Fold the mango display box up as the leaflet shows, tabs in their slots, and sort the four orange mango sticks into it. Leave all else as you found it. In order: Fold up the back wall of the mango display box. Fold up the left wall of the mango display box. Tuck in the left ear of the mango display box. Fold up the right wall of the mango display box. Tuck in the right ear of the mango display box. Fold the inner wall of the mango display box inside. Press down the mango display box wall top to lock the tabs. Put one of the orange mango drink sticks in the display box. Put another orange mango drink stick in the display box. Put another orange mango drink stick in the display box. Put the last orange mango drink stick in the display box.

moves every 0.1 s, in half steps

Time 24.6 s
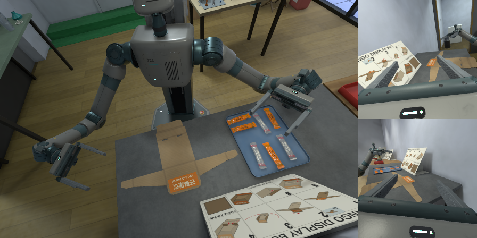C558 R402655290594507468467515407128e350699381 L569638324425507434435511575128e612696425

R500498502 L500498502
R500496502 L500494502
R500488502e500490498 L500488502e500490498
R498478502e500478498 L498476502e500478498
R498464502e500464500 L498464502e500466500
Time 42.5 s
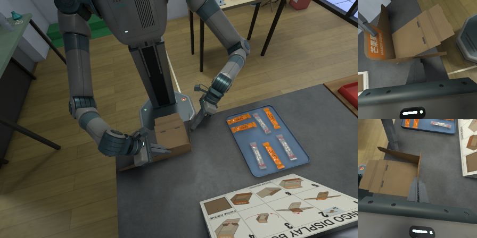C558 R472670313555582517524504403002e376637359 L496685349449578463494540591000e567649448

L347496448462508483500
L364498414463506479500
L384498387464502478500
L412500362468500475500
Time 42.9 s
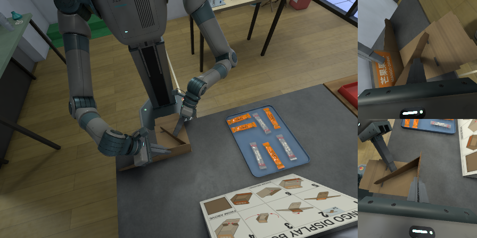C558 R472670313555582516523504403002e376638359 L474685338455574450503558582000e550658439

L438500369471498477500
L467498405479498483500
L485498450
hold
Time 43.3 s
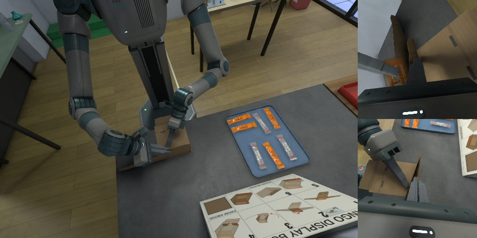C558 R472670313555582516523504403002e376638359 L466685321463571440509566574000e540659428

hold
hold
hold
hold
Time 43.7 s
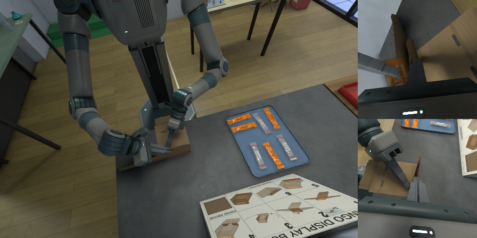C558 R472670313555582516523504403002e376638359 L466685320463571440509567574000e539659427

L506494523520476510500
L513492545538454519500
L521490566552434526500e440528508
L531490573557424529500e433530509
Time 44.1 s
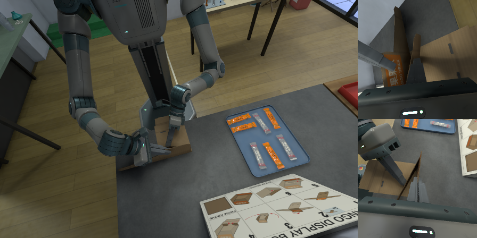C558 R472670313555582516523504403002e376638359 L468684326469578446485552584000e535661428

L538490572557416529500e440522504
L542490568556414526500e479500485
L547490559554410522500e521474463
L553490551553410520500e553454448
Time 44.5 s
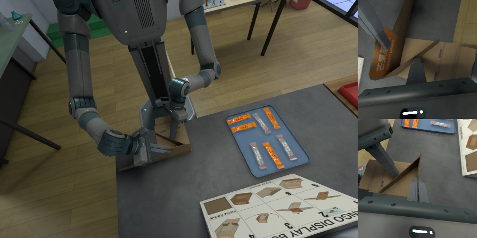C558 R472670313555582516523504403002e376638359 L474683336479589459441522578000e530663428

L565490544550408516500e573440443
L578488541549408513500e585432442
L586488534548406511500e588422439
L589488524548406506500e586412435
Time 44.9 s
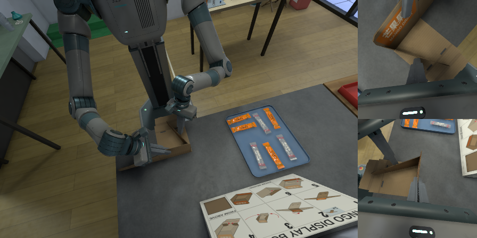C558 R472670313555582516523504403002e376638359 L485682342488596475409500542000e541654420

L585488509547404501500e574402427
L576484495545410495500e561392419
L555468483540446491500e543382405
L532450476537484489500e526376399
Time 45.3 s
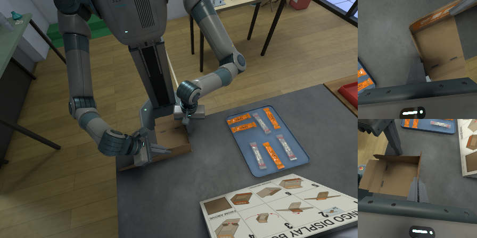C558 R472670313555582516523504403002e376638359 L496679341497600495400497502000e552638408

L510436480526496493500e515388411
L491436487513490496514e509410433
L479456494505472498500e505432453
L472482497503462499534e504446466
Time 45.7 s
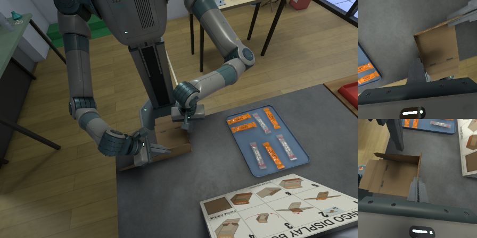C558 R472670313555582516523504403002e376638359 L495671339499600503400500495000e554623396

L478514500501466498500e504462479
L486542502500478500500e505476489
L494564504500488500500e504498502
L497574505499496502492
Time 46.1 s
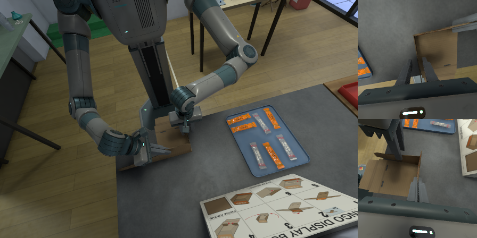C558 R472670313555582516523504403002e376638359 L493677338500600504402500482030e555618394

L497568505500498500500
L497552505500498500500
L496530503
L498514504500498500474
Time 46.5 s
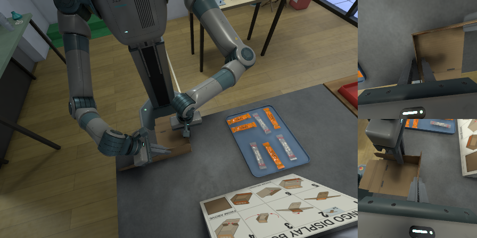C558 R472670313555582516523504403002e376638359 L493685339500600504402500481012e554621395

hold
hold
L501500503500500500500
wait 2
R500498500500500500524
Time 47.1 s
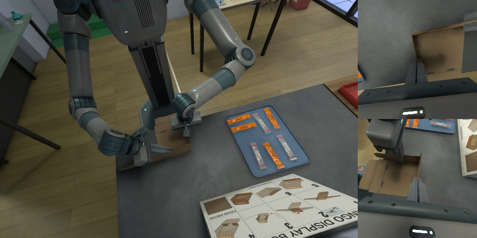C558 R472670313555582516523503403002e376638359 L493686339499600503402500481001e554621395

hold
hold
R499498502
R497494501
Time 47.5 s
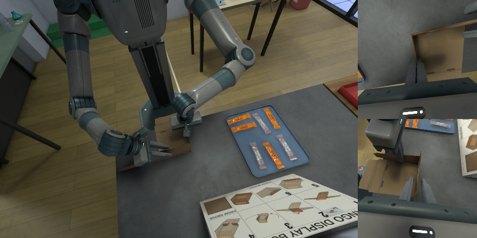C558 R472670313555582516523504403026e376638359 L493686339499600503402500481001e554621396

R493490501
R481462497
R459420493498500499500
R443394503496502498500e457472483
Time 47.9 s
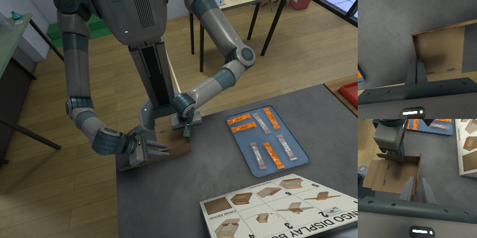C558 R468664312555582516523503403026e374636358 L493686339499600503402500481001e554622396

R437392524496508494500e442488500 L499500502
R444424564498514490500e430524532
R460470603499524484500e420562572
R474506637500530482500e419588605
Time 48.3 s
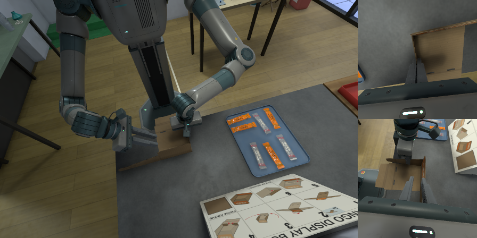C558 R460653321561579509515500401026e363637361 L493686339499600503402500481001e554622396

R485530656502532479500e421602631
R502538657502534479496e441602641
R528542655501532480500e472598640
R563544639500528482492e517592627
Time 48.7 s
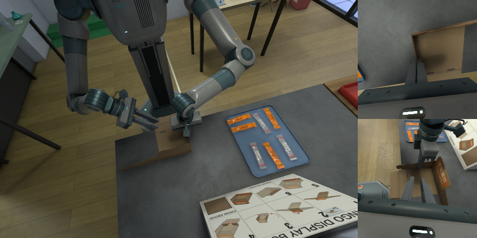C558 R461659345569572497496499400013e353653382 L493686339499600503402500481001e554622396

R597544620500524487500e561582606
R624544597501520489495e598572587
R640544583501516494500e620562573
R642548573500514496493
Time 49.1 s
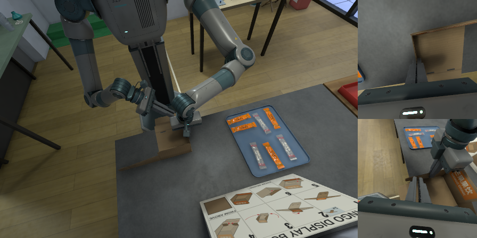C558 R479667360572568489485500401000e364666397 L493686339499600503402500481001e554622395

R636556563500512496500
R609574550499510497500
R569596532499506497500
R505594512
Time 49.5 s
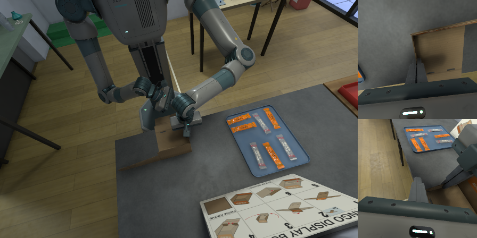C558 R496679367573567486480500402000e379672408 L493686339499600503402500481001e554622395

R434568489497500496500
R398534467498500495500
R400512446499500493500 L499500502
R432504430499500493500
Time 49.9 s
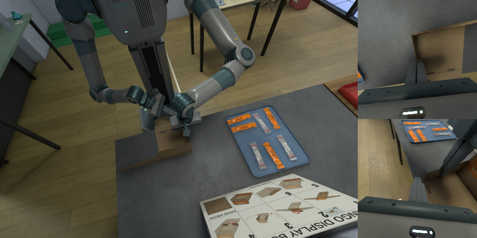C558 R483685362575565485480500402000e365671411 L492686339499600503402500480001e554622396

R469500418498500495500
R507498419498500495500
R538498427498500495500
R548498448498502495500
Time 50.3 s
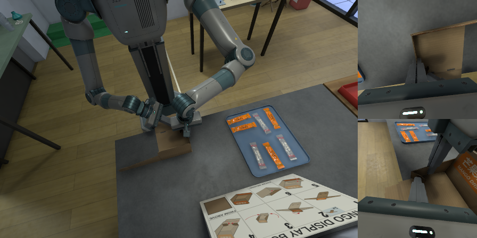C558 R484685350577563485481500402000e363668404 L493686339499600503402500481001e554622395

R538496470
hold
hold
hold
hold
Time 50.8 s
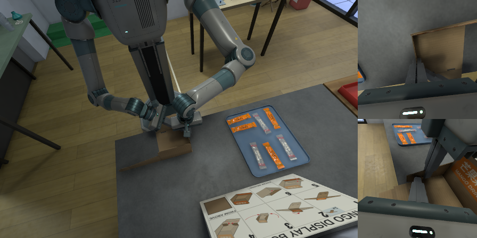C558 R488685348577562485480500402000e367668402 L493686339499600503402500481001e554622395

R476498517500500500500
R454498538
R448500564501500503500e453508550
R461490579500500504510
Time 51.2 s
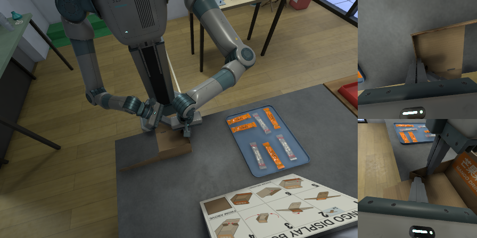C558 R483685352577562485480500402000e362668405 L493686339499600503402500481001e554622395

R479450565503498513500
R485408535503496521506
R468404475504490538500
R440428423502480550507
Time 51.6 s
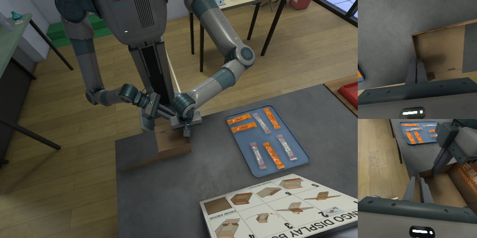C558 R479675359571569486482499402016e364667402 L493686339499600503402500481001e554622395

R417458385502474559500e522398312
R401476366503470562506e514386324
R393484360503468562500e514380342
R392486357503468562506e514372355
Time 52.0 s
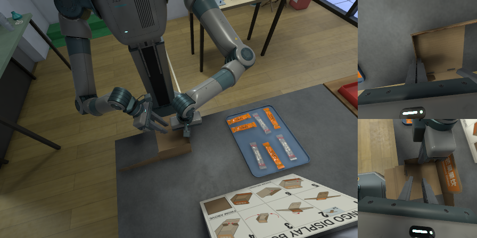C558 R466671339547588496497497400029e366651374 L493686339499600503402500481001e554622395

R392486357502468564500e503346354
R394486358501468561504e495322357
R396496363500470558500e500320375
R402514373500474554497e513358411
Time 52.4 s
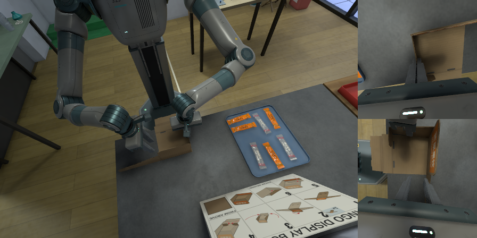C558 R450670317516599503516500401039e366627353 L493686339499600503402500481001e554622396

R428550411499482538500
R457584452500490522490
R481602484
R492600498
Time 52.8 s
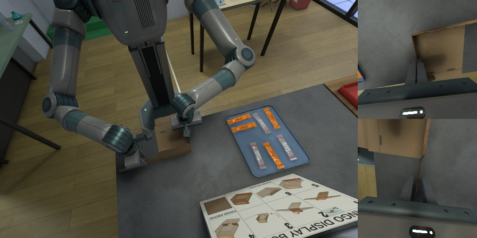C558 R441680306499600504523504403026e369619348 L493686339499600503402500481001e554622396

R497570501
R501538503498500499474
R501516503
hold
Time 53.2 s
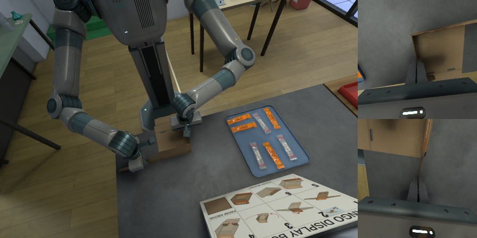C558 R441689306499600503524503403002e369622349 L493686339499600504402500481001e554622395

hold
hold
hold
L500500500500500500525
hold
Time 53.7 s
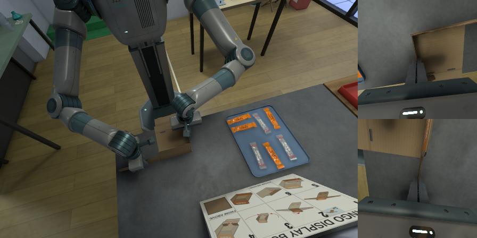C558 R441689306500600503524503403002e369622349 L493686339500600503402500481010e554622395

hold
hold
L499492502
L499486502
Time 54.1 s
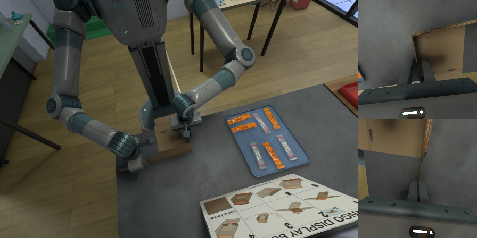C558 R441689306501600504523504403002e369622349 L493686339499600504402500481026e554622395

L501460498496504503500
L503420495493512505503
L506400487483528512500
L507408481473548518500
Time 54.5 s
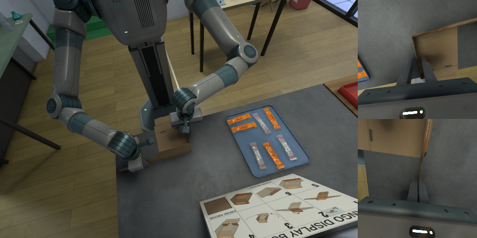C558 R441689306501600504524504403002e369622349 L493677338497600500401497486029e557618395

L509430478465564525500
L508448475459574529500
L508454475458578530500
L507458477455578531500
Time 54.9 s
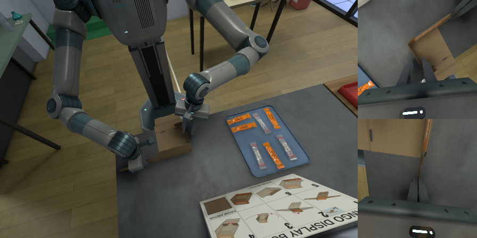C558 R441689306501600504523503403002e369622349 L494667334480597484404485524029e568614402

L507458477455578531503
L507460477455578531500
L507460472455580531500
L508464466455580531500
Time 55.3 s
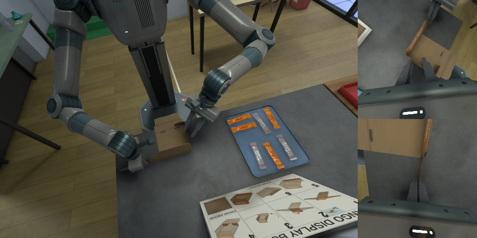C558 R441689306500600504523503403002e369622349 L495661330456587477427481565032e577614412

L506470456454578533503
L507480445454576533500
L495500444459568529497
L474528449467550522500
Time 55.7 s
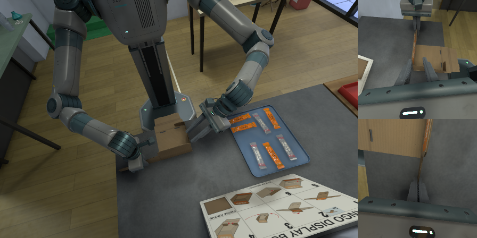C558 R441689306500600504523503403002e369622349 L496658323434572481463489592035e576617413

L452552463479532512493
L436572475488516505500
L439568483
L458546490
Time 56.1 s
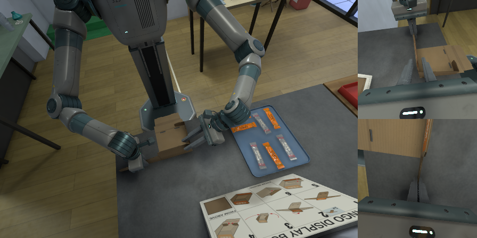C558 R441689306501600504524504403002e369622349 L488667317427567485477496597028e567624408

L479522496498500499472
L493508501
hold
hold
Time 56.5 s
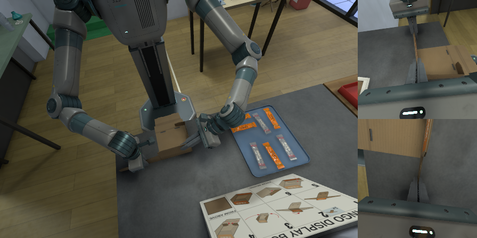C558 R441689306500600503524503403002e369622349 L486670316427567484476497597002e565625407

hold
hold
R496502521498528504510
R496502540500558504507 L496502504
R498502557500582504500
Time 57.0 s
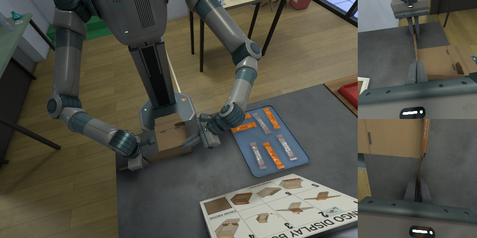C558 R441689308500600503513503401010e368624350 L486670316427566484476497597002e565625407

R502496564500590504500e496544530 L498502504
R511494563498592504500
R518496563500594504500e509536522
R526498560501594503500e513524513
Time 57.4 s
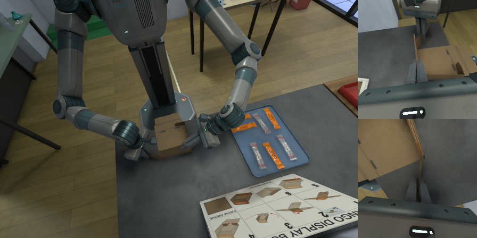C558 R442689317499600503465502406007e367630355 L486670317427566484477497597002e565625407

R533498555501596503500e518510504
R539498551501594503500e524506501
R547498546499594502500e530502497
R550498538498594504500e538502496
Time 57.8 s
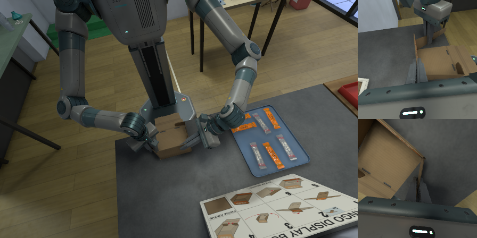C558 R447689324499600503428502431007e370632355 L486670317426566485477497597002e565625407

R555498534498594504500e544496493
R558498527501596503500e551496492
R560498519501596503500e556500495
R561498508499596502500e560492492
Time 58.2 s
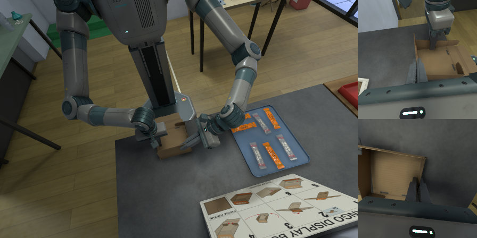C558 R456689330499600503402500481007e377632355 L486670317426566485477497597002e565626407

R559498503499590502500e561494495
R543496499499566502500
R522498500500534500500
R490498502500490500500
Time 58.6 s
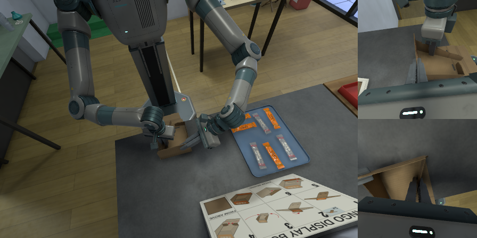C558 R464689330499600504402498521007e384631354 L486670317426566485477497597002e564625407

R467498504499452497500
R448498501499428497500
R445500499499420497500
R456508498496438498500
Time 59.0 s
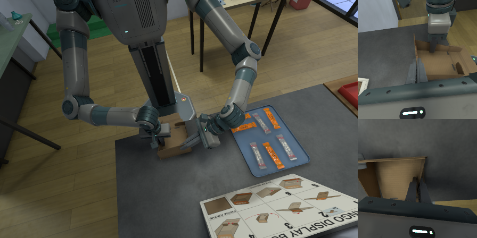C558 R458689330499600503400499491007e377628352 L486670317426566485477497597002e565625407

R473518500495462497500
R487518503495482497500
R495512502496492498493
hold
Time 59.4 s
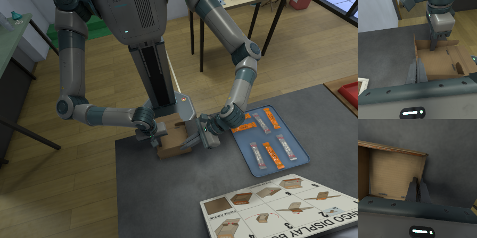C558 R455691330500600500403500475003e373628353 L486670317426566485477497597002e565625407

hold
R503500504
hold
hold
L499498502500500500500
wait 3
L499498502
hold
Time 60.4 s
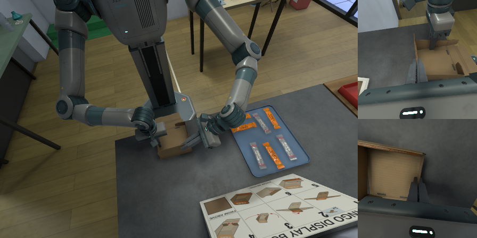C558 R454691329500600500403500475002e373628353 L486670317426566484477497597002e565625408

hold
hold
R501504503 L497500501501500498524
R501506503500500500500
L501496503
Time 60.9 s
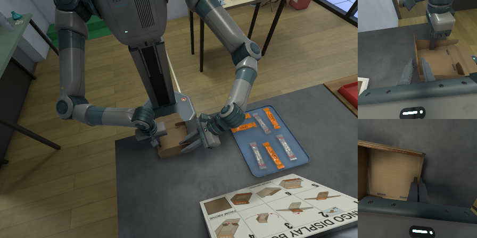C558 R455691329500600500403500474002e373628353 L486671317427566485477497597026e565625407

L511484505501500498500
L538450510499500497500
L562414520
L564402543498494499500
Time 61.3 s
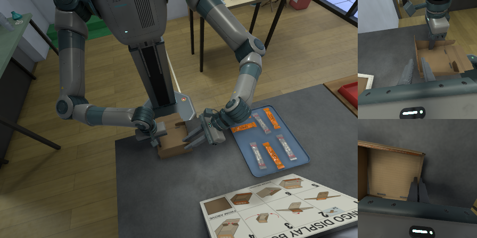C558 R455691329500600500403500474002e373628353 L492663318428567484476497597026e568622409

R501506503 L546414570498488499500
L505450598499480497500
L466486622499474497500
L437510636500468496500
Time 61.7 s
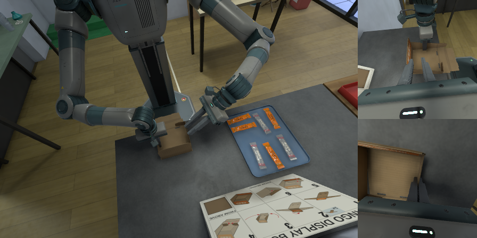C558 R455691329500600500403500474002e373628353 L493656333431569475465499594026e580618421

L420522639499466497496
L401528627498468499500
L381534608499470502492
L362538574499474502500
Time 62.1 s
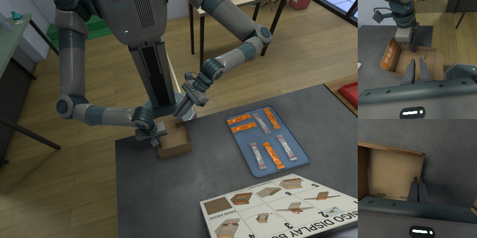C558 R455691329500600500403500474002e373628353 L478661352438569463450500586014e583624433

L349542543498478504495
L340544516498482504500
L338548502498484504493
L347556498498486504500
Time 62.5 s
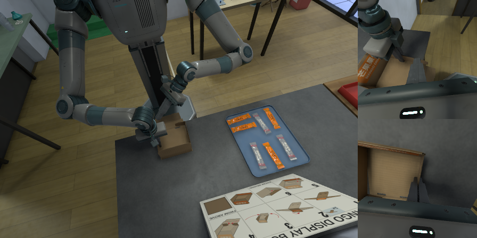C558 R455691329500600500403500474002e373628353 L454668355441568457441500581000e566642428

L364568495498488504500
L403588497
L453600501
L528582512497498501500e522514555
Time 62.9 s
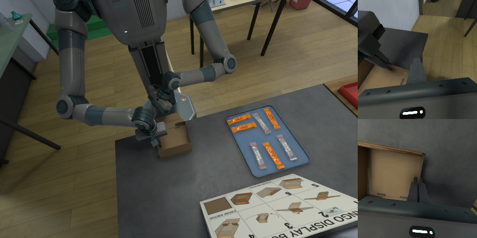C558 R455691329500600500403500474002e373628353 L439679354442567454438499579000e548655429

L589550520496498503500e581480567
L613520507496498504500
L606510484496500504500
L575502452496500504500
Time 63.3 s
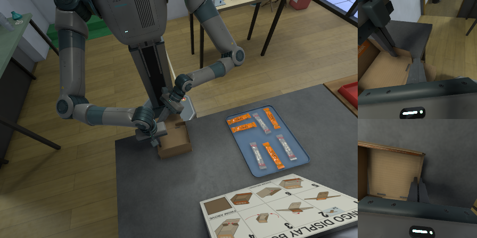C558 R455691329500600499403500474002e373628353 L454686355440565453438500578000e560651438

L547498432496500504500
L512498421496500504500
L487498422496500504500
L479498443
